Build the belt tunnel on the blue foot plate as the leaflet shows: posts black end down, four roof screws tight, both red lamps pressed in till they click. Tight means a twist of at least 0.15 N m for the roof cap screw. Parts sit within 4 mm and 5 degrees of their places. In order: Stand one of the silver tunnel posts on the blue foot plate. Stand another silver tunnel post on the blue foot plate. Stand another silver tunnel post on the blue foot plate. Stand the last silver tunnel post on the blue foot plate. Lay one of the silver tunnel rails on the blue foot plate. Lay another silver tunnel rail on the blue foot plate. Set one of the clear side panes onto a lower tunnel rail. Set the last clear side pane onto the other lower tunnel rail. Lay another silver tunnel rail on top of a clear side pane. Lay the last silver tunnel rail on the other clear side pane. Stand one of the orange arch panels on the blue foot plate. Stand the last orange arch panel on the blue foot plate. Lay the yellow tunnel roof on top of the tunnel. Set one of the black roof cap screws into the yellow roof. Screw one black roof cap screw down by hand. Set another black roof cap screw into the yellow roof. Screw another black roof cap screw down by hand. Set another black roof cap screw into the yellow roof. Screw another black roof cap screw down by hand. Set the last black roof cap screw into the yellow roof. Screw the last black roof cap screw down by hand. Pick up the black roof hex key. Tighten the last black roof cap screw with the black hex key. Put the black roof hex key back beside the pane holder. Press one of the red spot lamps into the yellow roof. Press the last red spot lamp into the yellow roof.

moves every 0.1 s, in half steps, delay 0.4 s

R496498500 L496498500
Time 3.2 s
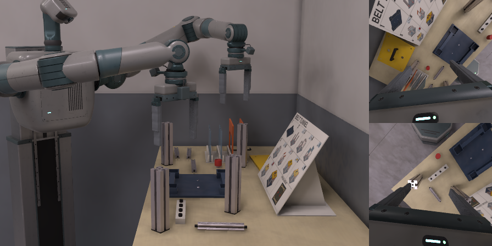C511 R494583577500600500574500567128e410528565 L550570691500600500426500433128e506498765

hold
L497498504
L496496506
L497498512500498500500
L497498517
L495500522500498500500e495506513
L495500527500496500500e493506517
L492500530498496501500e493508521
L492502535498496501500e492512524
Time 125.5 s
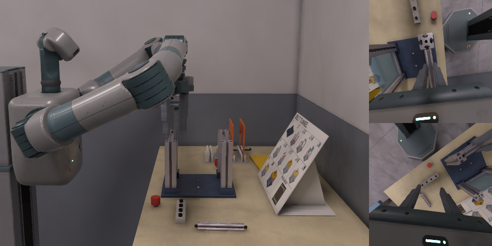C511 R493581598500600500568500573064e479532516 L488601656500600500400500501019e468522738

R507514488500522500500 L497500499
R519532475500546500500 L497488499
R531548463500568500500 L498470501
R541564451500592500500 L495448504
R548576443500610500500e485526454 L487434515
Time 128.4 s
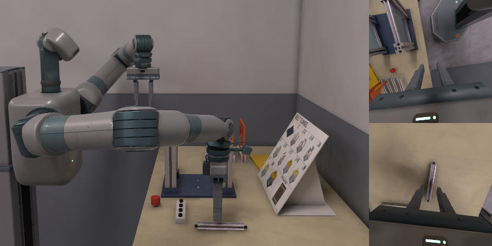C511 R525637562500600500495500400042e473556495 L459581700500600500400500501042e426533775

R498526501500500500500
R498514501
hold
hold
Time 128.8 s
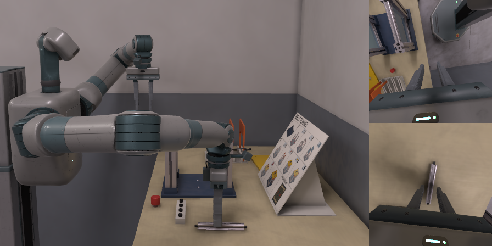C511 R525644562500600500495500400042e475559496 L459581700500600500400500501042e426533775

R499498498500500500460
R497498499500500500460
R497498499500500500463
hold
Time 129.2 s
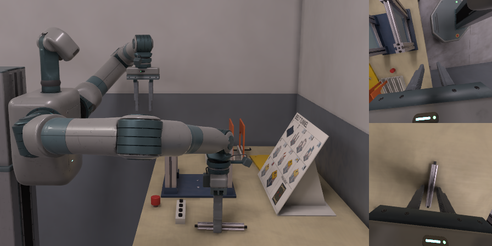C511 R525646562500600500495500400042e475560496 L459581700500600500400500501042e426533775

hold
hold
hold
hold
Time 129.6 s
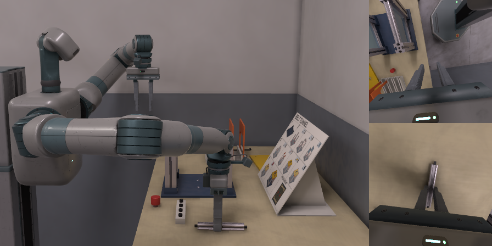C511 R525646562499600500495500400019e475560496 L459581700500600500400500501042e426533775

R500498500
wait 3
R498484501
R498468501
R499436503
R499408507500496500500e495450507
R501378521499490498500
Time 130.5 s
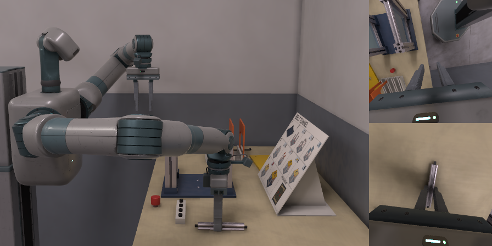C511 R526646562499600500495500400019e475560496 L459581700500600500400500501042e426533775

R504360540498480496500
R506358564497468495500
R510364586497458495500
R513378605497448493500
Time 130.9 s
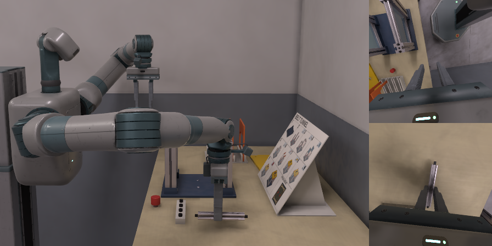C511 R526633563500600500497500400019e474553497 L459581700500600500400500501042e426533775

R515392619496440491500e538442597
R517408632495434489500e539446608
R517420641495430489500
R518432647493428490500
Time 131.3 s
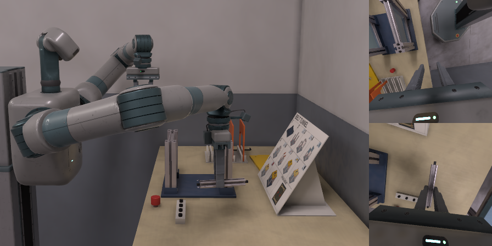C511 R528611576503600499518498402019e477542506 L459581700500600500400500501042e426533775

R519438651492426488500
R520442652490426489500
R520446652489424487500
R518450653488424488500
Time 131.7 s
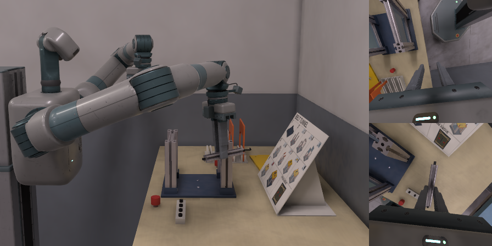C511 R531597598509600498554493416019e484534525 L459581700500600500400500501042e426533775

R518456653485424487500
R519468655485424487500e502490657
R519484651483426488500
R515514624487438491500
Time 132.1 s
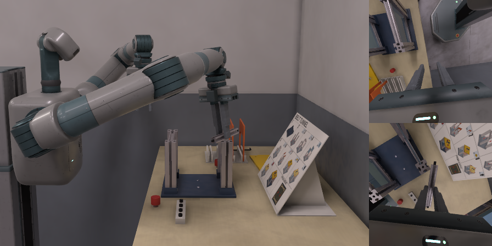C511 R535588624516599497584485447019e489530549 L459581700500600500400500501042e426533775

R510540590489454492500
R506550550495474494500
R503546521
R500528504
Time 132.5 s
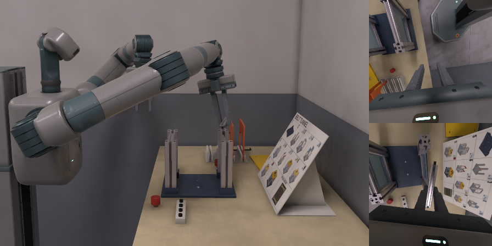C511 R538585649523597496596477487019e489529574 L459581700500600500400500501042e426533775

hold
hold
hold
hold
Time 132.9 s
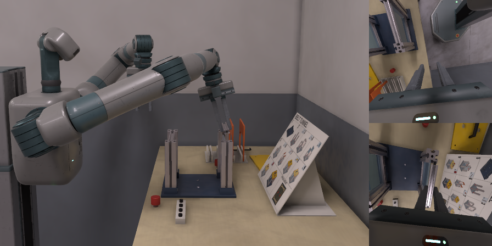C511 R539593655526596496597474499019e490534579 L459581700500600500400500501042e427533775

hold
hold
R498498496
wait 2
R496500497500498500500
R496504497
R496508497500496500500
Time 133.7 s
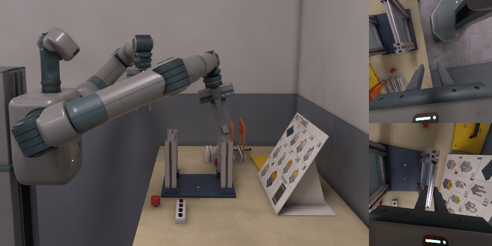C511 R539593655526596496597474499019e490534579 L459581700500600500400500501042e426533775

R496510497
R497508499
R498506501
R499504503503500501500
R499504503
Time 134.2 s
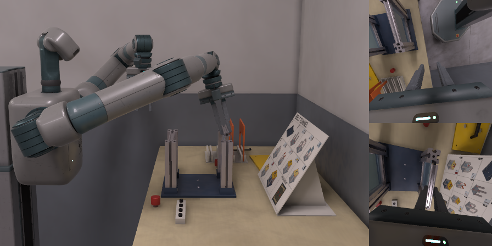C511 R539594655526597496597474500019e490534579 L459581700500600500400500501042e426533775

R498504501504500500500
R496504497504500500500
R496506497504500500500
R496506497
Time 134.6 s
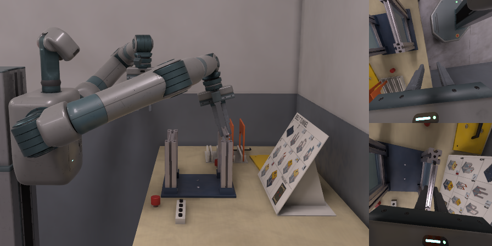C511 R539596656526597497597474501019e491536578 L459581700500600500400500501042e426533775

R496506497
R494504496502500499500
R492504497501500502500
R492504497502500508500
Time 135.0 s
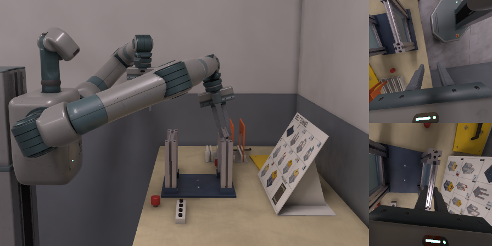C511 R539597656525597499597475500019e491536577 L459581700500600500400500501042e426533775

R496504497501500515500
R499506498500500522500
R499506498500500529500
R497504499501500535500
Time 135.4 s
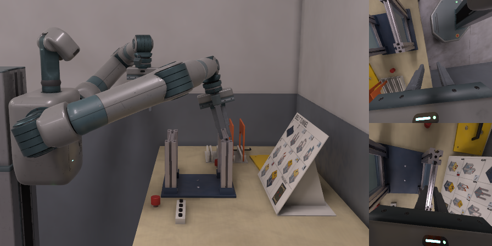C511 R539598656525597500597475500019e491537576 L459581700500600500400500501042e426533775

R498502496500500531500
R499500498501498520500
R499502498500498509500
R496502497
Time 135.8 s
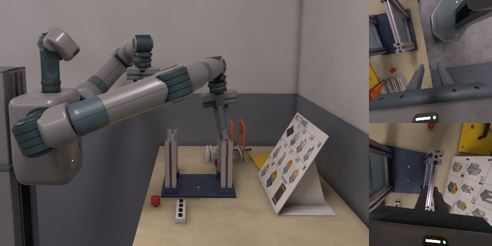C511 R539600656512599500599488500019e492541581 L459581700500600500400500501042e426533775

hold
R496502497
R499504498
R499506498
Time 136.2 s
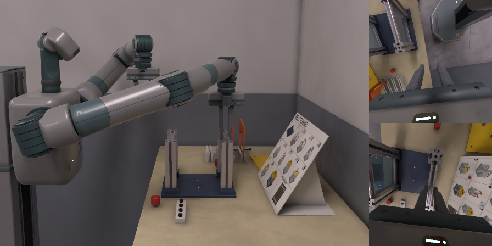C511 R539600656500600500600500501019e492544585 L459581700500600500400500501042e426533775

R498506496
hold
R496500497
hold
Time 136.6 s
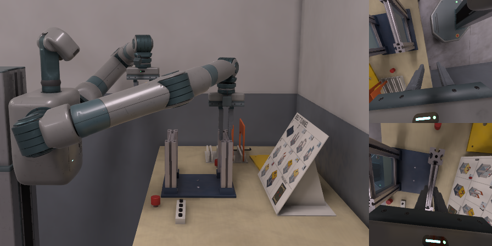C511 R538601656499600500600501500019e493544585 L459581700500600500400500501042e426533775

hold
R499500498502500499523 L509500505500500500488
R499496498 L522502514
R499484498 L545504529
R496468497500500500500 L570508544
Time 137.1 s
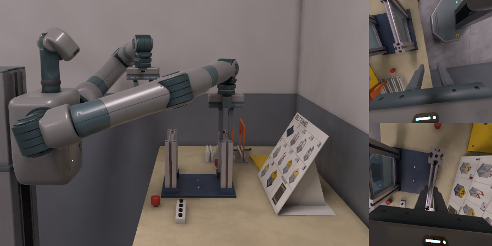C511 R538602656500600500600500500019e493544585 L459581700500600500400500501042e426533775

R497446488 L595510559e512528507
R496432473 L614514571
R494430432 L625514580
R492438391 L630516581
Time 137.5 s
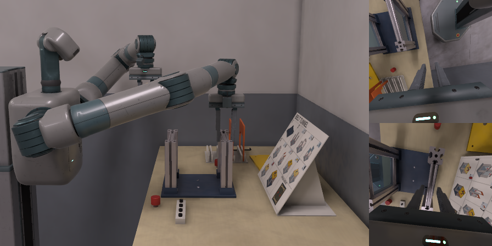C511 R539601656500600500600500500042e493544584 L462581702500600500400500501030e427535776

R491450353 L633516582e536518492
R489460334 L633516582e540508485
R490466327 L633516582e546502480
R488470328 L632516585e552500475
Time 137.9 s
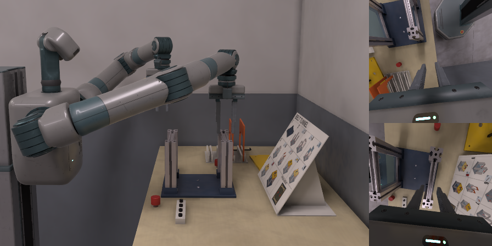C511 R538592652500600500600500500042e491539582 L480583713499600499400499501030e429539777

R489474339 L632516585e560500469
R490478354 L632516585e568498461
R492484386 L634518584e577496452
R493488421 L634518584
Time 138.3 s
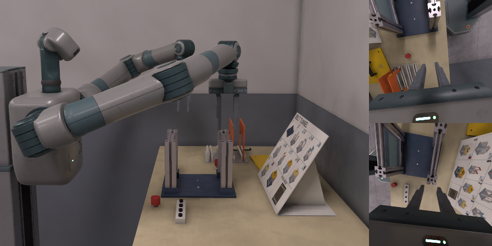C511 R537584624501600500600499500042e491534550 L504587728499600499400499501030e438541774

R494494456 L633522582
L630526581
L617532572
R497498495 L600534560
